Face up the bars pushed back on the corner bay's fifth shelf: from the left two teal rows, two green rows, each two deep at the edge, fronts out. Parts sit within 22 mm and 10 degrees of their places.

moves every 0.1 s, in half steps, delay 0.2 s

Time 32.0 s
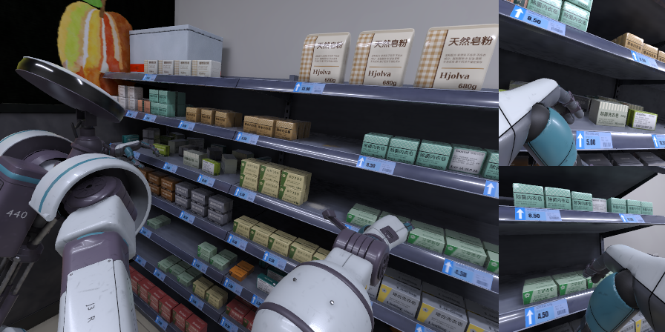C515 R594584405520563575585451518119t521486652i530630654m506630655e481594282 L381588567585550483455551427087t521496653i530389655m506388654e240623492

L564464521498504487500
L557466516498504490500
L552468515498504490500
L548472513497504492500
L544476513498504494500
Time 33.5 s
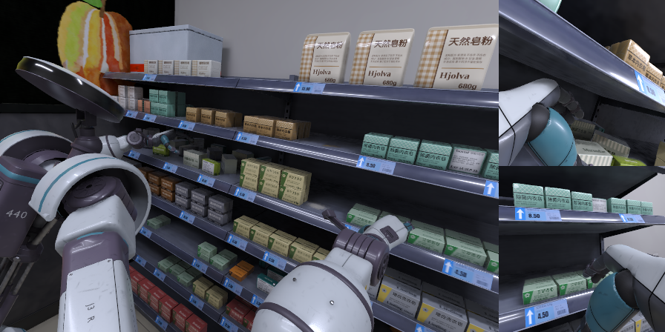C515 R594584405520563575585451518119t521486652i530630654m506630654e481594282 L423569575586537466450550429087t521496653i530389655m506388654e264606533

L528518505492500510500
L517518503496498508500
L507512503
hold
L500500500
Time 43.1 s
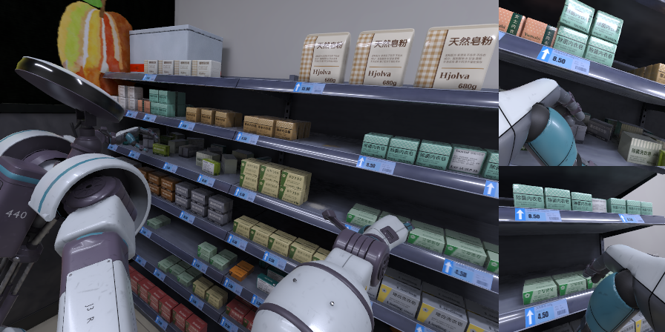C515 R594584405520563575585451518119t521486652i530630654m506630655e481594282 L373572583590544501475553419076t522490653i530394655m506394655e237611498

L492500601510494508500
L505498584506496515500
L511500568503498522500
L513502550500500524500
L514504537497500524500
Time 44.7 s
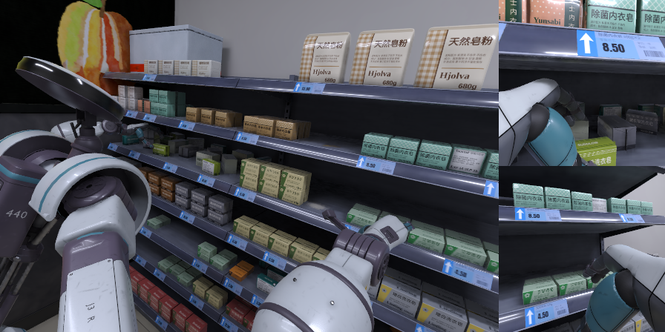C515 R594584405520563575585451518119t521486652i530630654m506630654e481594282 L371574615576565506464550421076t522490653i530394655m505394655e240585516

L504520512492494520500t500496500i500504500m500503500
L502526510492492520500t501500500i500501500m500501500
L500526510494490519500t501495500i500504500m500502500
L497524507497492517500t500500499i500501500m500501500
L498518501499496513500t500499500i500501500
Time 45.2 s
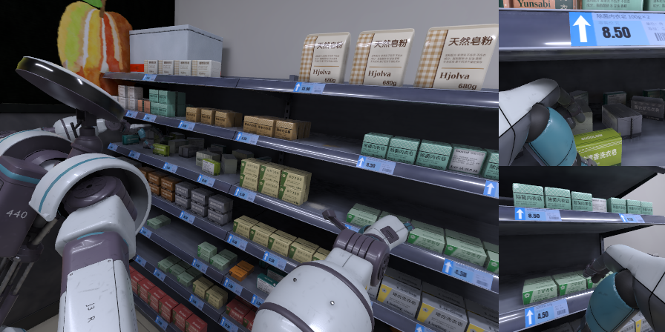C515 R594584405520563575585451518119t521486652i530630654m506630654e481594282 L371579618566575505460541418065t521485653i530400655m506400655e242575519

L499510498500498507500i500499500
Lt500499500
hold
hold
Lt500497500i500504500m500504500
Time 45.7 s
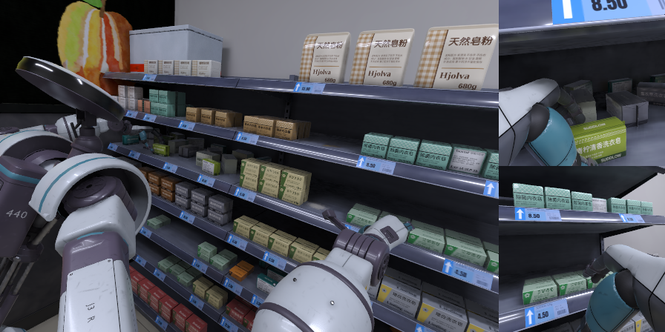C515 R594584405520563575585451518119t521486652i530630654m506630654e481594282 L370583619559581507460536416063t522484653i530401655m506401655e242572520

L501502502t500495500i500505500m500506500
L500504500i500505500m500506500
L500506500t500496500i500505500m500506500
L500506500t500496500i500505500m500506500
Li500501500m500506500
L500502500t499496500i500499500m500506500
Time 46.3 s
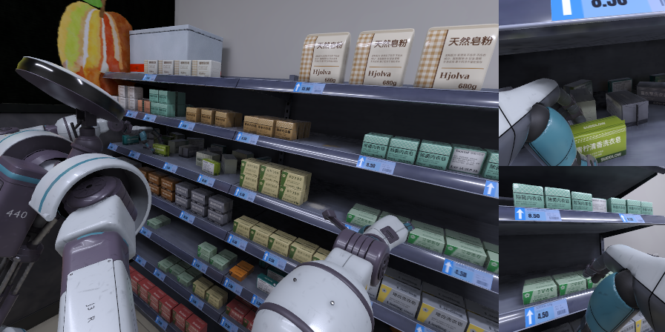C515 R594584405520563575585451518119t521486652i530630654m506630654e481594282 L370584619559581507460536416051t522478653i530406655m506408655e242572520

Lt499496500m500506500
Lt500496500m500501499
Lt500496500
Lt500499500
Lt501492498i500506499m500505499
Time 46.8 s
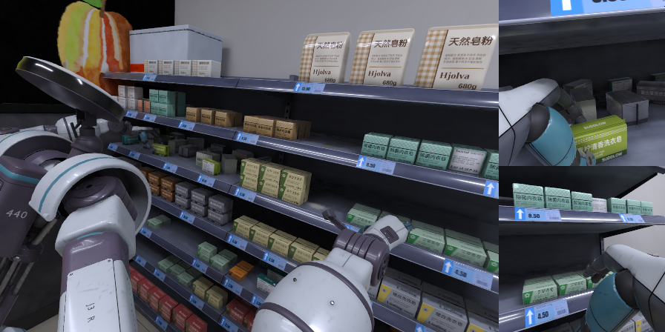C515 R594584405520563575585451518119t521486652i530630654m506630654e481594282 L370584619559581507460536416042t521473653i530407655m506415655e242572520

L500500500t501483496i500512497m500508498
Lt502477494i500516497m501510498
L499492498500500497500
L498486497501502494500t502477494m501510497
L498482497501502492500t502476494i500513497m500510497
L498482497501502492500
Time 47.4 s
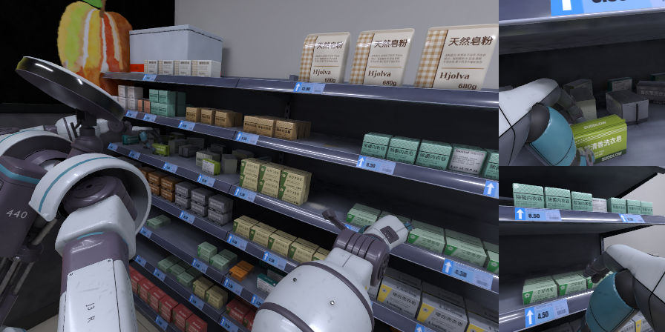C515 R594584405520563575585451518119t521486652i530630654m506630654e481594282 L370584619559580507460536416035t522470653i530412654m506417654e242572519

L498486497i499512497
L499492498500500497500
hold
L500500500
hold
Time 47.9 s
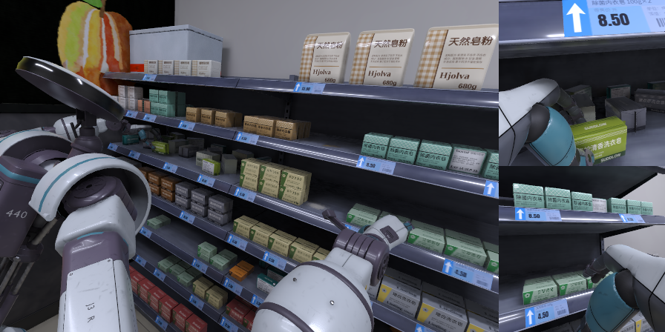C515 R594584405520563575585451518119t521486652i530630654m506630654e481594282 L369580618563578507461539417035t521470653i530413654m506418654e242575519

L498494497501502494500
L498488494502502489500
L498486490503506481500
L502486486504510475500
L510490483502516472500e499538491
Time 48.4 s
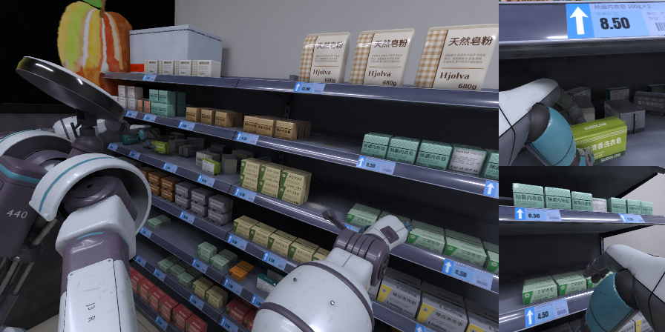C515 R594584405520563575585451518119t521486652i530630654m506630655e481594282 L370579618566575507462541417035t521470653i529413654m506418654e241577518

L519492482501518473500e500522497
L527494483500518478500e509510509
L533494484499518484500e509498513
L534488486498516490500e510476518
L531498488495512496500e510468518
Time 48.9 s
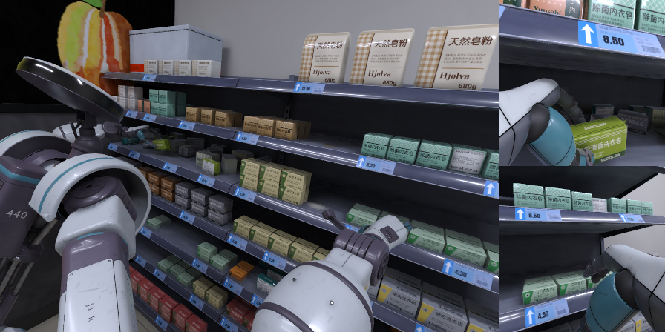C515 R594584405520563575585451518119t521486652i530630654m506630655e481594282 L374577613580560498461550423035t521470653i529413654m506418654e241585517

L528496488494508499500e508472514
L525494487496508501500e509488513
L526500484497506502500e513500515
L527494483497504502500e511508512
L533502477495502506500e511508512
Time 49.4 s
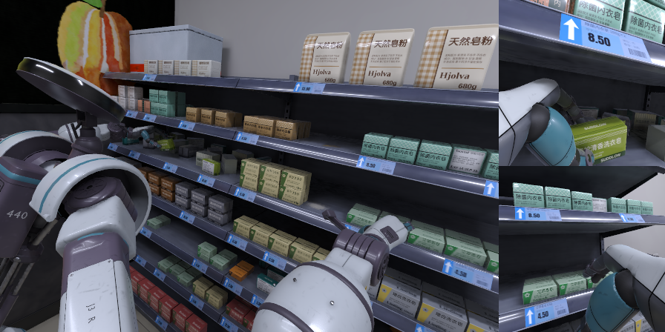C515 R594584405520563575585451518119t521486652i530630654m506630655e481594282 L382576609582557488455549426035t521470653i529413654m506418654e244579521

L538498474495502506500e512504514
L545496466496500505500e511502512
L553502458495496506500t504475493
L561504448496496508500
L567502439497496507500
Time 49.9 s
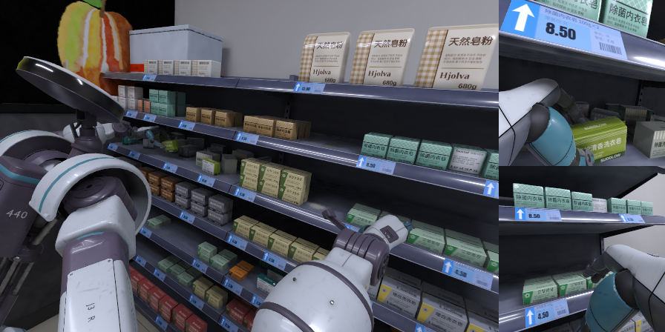C515 R594584405520563575585451518119t521486652i530630654m506630655e481594282 L390575603579560484451545425035t521470653i529413654m506418654e247580524

L573504430499498508500
L575504426500498510500
L574506431501500516500
L571508441504498519500
L563510461503496522500
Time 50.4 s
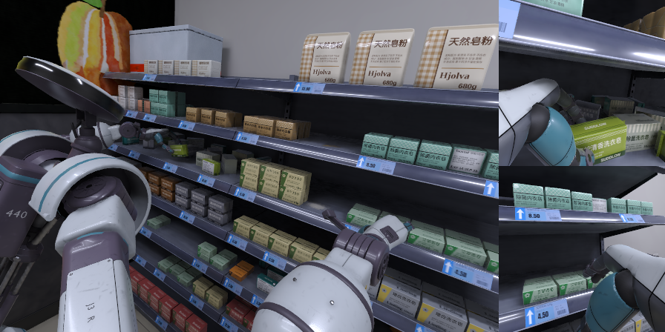C515 R594584405520563575585451518119t521486652i530630654m506630655e481594282 L407577587574565485450539423035t521470653i529413654m506418654e253586530

L556512478504494524500
L544514493503496522500
L536516499503496518500
L524518503502498513500
L515518504
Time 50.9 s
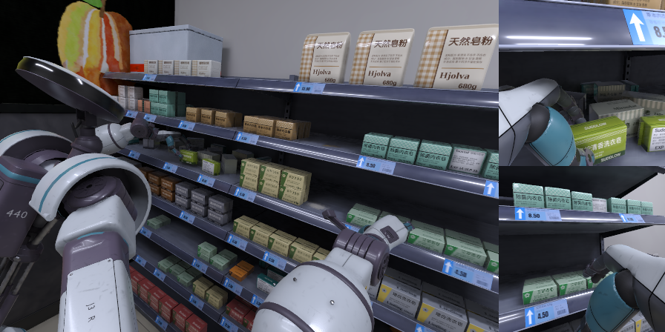C515 R594584405520563575585451518119t521486652i530630654m506630655e481594282 L422580579561579491446532422035t521470653i529413654m506418654e272596542

L507512503501500504500
hold
hold
hold
Lt501485497i500507499m500506498
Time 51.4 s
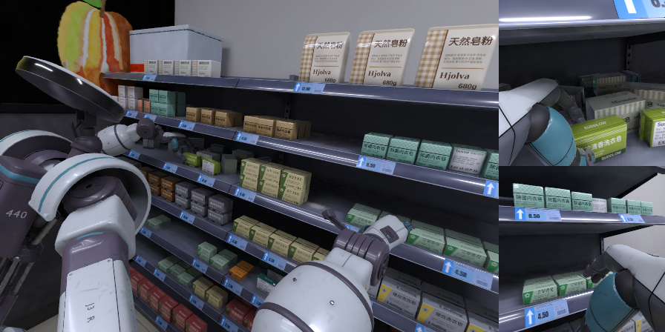C515 R594584405520563575585451518119t521486652i530630654m506630654e481594282 L425584580555583492445529422034t522470653i529413654m506418654e278598546

L500500500t500498500i500501500m500501500
L500498500t500501500i500499500m500499500
L500496500
L500494500500500497500t500500499i500499500m500499500
L497488500501500492500t500500499i500499500m500499500
L493478500501500487500t500503500i500496500m500496500
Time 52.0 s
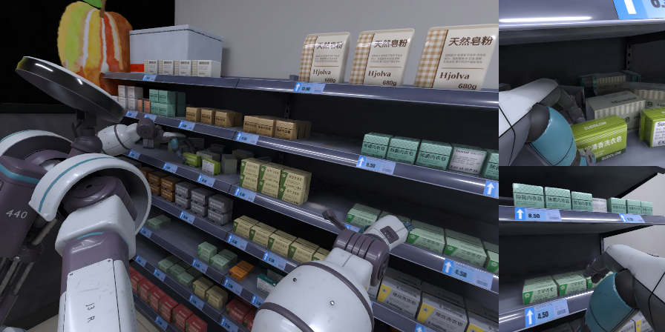C515 R594584405520563575585451518119t521486652i530630654m506630655e481594282 L425583580555583492445529422038t522472653i529412654m506416654e278598546

L489470498502500482500t500506500i500493500m500491500
L484466491499500474500i500493501
L481470484495500469500t500503500i500497500
L481476484489498466500e446492465
L486482488485498464500i500502500
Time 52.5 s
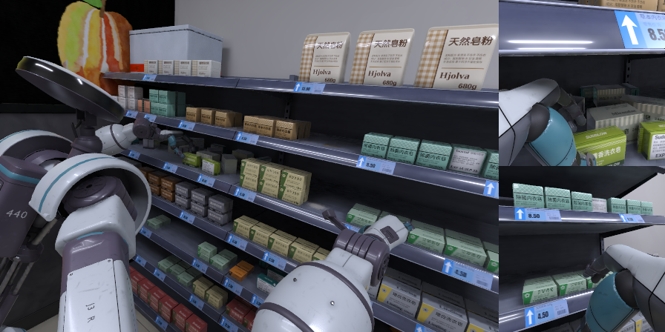C515 R594584405520563575585451518119t521486652i530630654m506630654e481594282 L424577579566575492449536422050t522477653i529405654m506408655e272598543

L495482496480496465500
L502482506482494467500i500502500
L513478522485492464500
L520478539491492462500
L527482557502492464500
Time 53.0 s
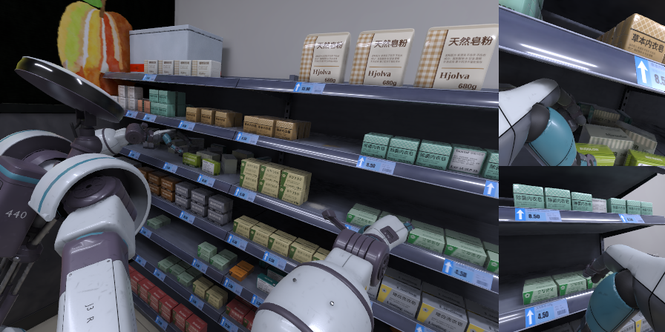C515 R594584405520563575585451518119t521486652i530630654m506630655e481594282 L422571577585551487463539416052t522478653i529406654m506407655e263600536

L529486565511492468500
L529492565517496476500
L525494560519498482500
L519496552518500487500
L517502545514500492500
